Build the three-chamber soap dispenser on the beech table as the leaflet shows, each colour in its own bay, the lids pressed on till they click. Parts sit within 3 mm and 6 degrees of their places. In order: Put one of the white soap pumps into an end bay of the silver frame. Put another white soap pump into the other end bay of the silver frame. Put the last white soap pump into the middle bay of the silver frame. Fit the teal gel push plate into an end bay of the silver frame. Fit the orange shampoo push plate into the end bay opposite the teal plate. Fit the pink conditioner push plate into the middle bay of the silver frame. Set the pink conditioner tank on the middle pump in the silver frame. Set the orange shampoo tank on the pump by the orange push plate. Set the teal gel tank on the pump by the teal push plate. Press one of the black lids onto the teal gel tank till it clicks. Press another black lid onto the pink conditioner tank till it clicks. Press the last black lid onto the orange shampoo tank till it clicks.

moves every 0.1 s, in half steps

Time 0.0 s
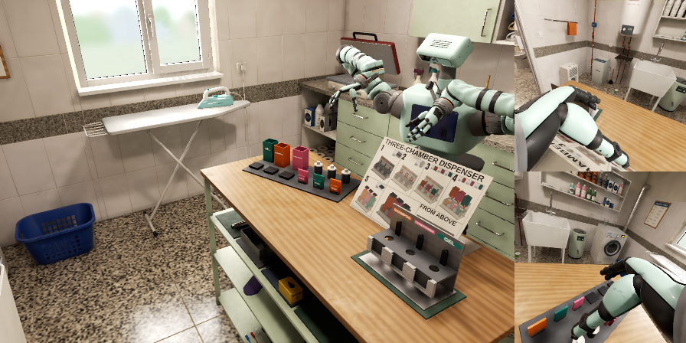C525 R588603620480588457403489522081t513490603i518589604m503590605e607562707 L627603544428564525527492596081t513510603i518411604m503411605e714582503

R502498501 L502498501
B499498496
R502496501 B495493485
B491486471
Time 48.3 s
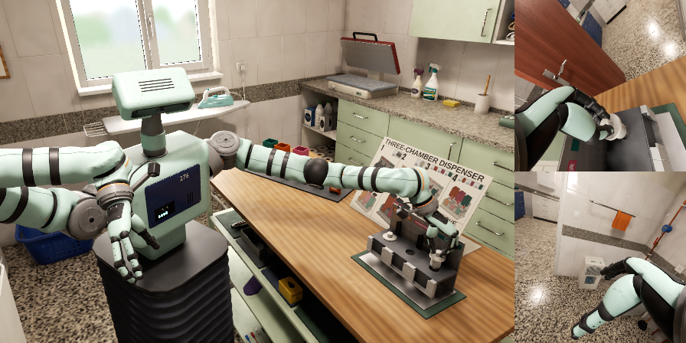C525 R447603383545588487493489401081t513490603i518589604m503590605e357562389 L616653446500600500415500553008t513472604i518452606m503452605e543622508

hold
L495500504496502499500t503484495
L493506504491502497500
L495510504493500498500
L497512503
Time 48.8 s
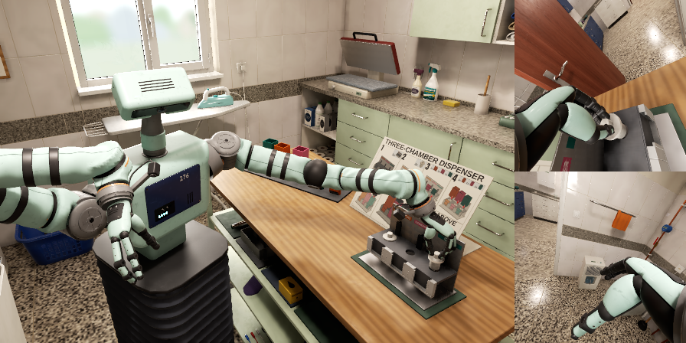C525 R447603384545588487493489401081t513490603i518589604m503590605e357563389 L615654446502600496416503554008t513473604i518452606m503452605e544625512

L498514501
L498512501
L496506501
hold
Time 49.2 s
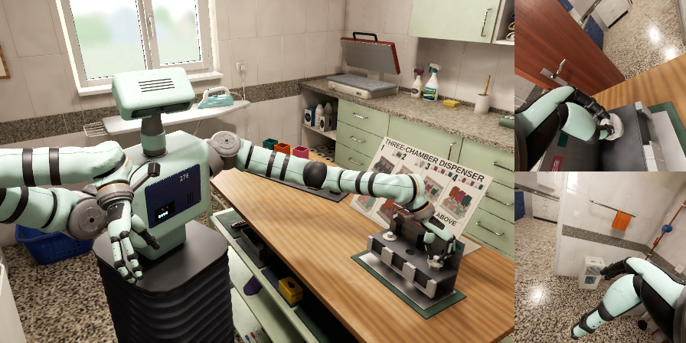C525 R447603383545588487493489401081t513490603i518589604m503590605e357562389 L615658446501600496416503553008t513473604i518452606m503452605e543626512

hold
hold
hold
hold
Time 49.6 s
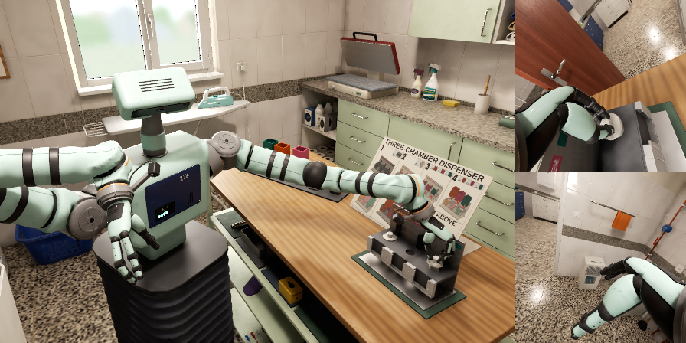C525 R447603383545588487493489401081t513490603i518589604m503590605e357563389 L615658446501600496416503553008t514473604i518452606m503452605e543626512

L498494501
hold
hold
hold
L498516501
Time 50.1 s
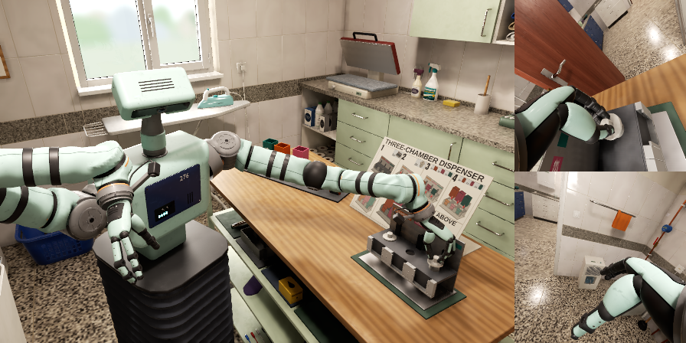C525 R447603383545588487493489401081t513490603i518589604m503590605e357562389 L615657446501600496416503553008t514473604i518452606m503452605e543626512

L496532501
L497524503
L499506502
hold
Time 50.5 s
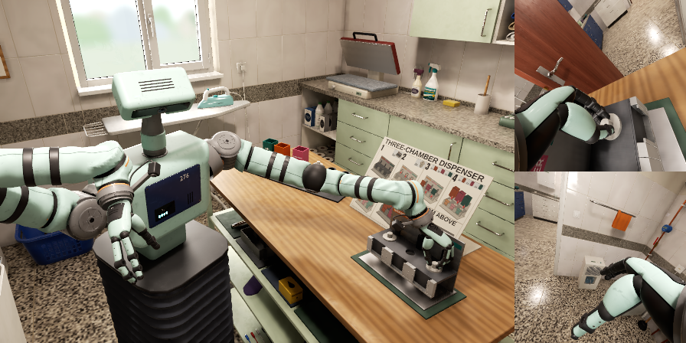C525 R447603384545588487493489401081t513490603i518589604m503590605e357562389 L615662446501600496416503554008t514473604i518452606m503452605e543628512

hold
Lt501488496i499510496m501503498
Lt500496499i500503499m500501500
Lt500501500i500499500m500499500
